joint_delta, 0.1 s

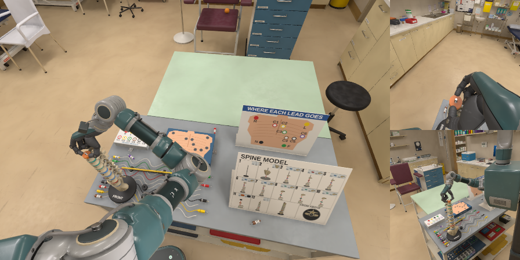R joints 42 32 -39 108 88 -83 1, 422 15 363, -45 23 -86, 43 90 2, 12, tips 18 27 107, 18 64 108, 6 45 63, -10 43 56, -22 42 51. Torso joints 897. Base. Camera 20 -324 969, 57 -8 -82, -20 -98 -5

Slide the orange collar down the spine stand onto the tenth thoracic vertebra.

R498501500502499502500488t499502499i500495498m500500500r500500500l501500500
